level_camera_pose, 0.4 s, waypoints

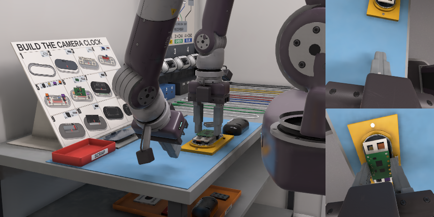R 116 265 1026, 0 100 0, -89 -1 46, 41. L 24 263 842, 32 71 63, 89 1 -46, 0. Base. Camera 1089, 0 20 98, 100 0 0
R529566507500600500411499546041 L506566461532571563589501454000 B500500500

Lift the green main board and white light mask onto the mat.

R518565485500600500411500546035 L506566460532571563589501454000
